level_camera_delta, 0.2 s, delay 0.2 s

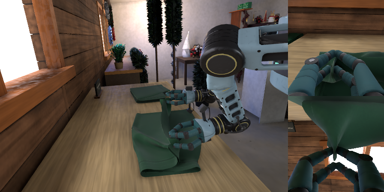R 101 301 864, -100 0 -1, 1 -1 -100, 1, tips 18 -10 128, 19 7 128, -19 5 127, -19 -5 127. L 82 332 536, -98 19 -12, -12 -1 99, 0, tips 19 3 132, 19 -6 133, -19 -17 129, -19 1 129. Base. Camera 412, -2 31 95, 100 6 0

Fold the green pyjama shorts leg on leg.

R505504501500500500499t500516492i500477486m500480487r500520487 L504503500500500500500t500476484i500537473m500527487r500475483 B500500500
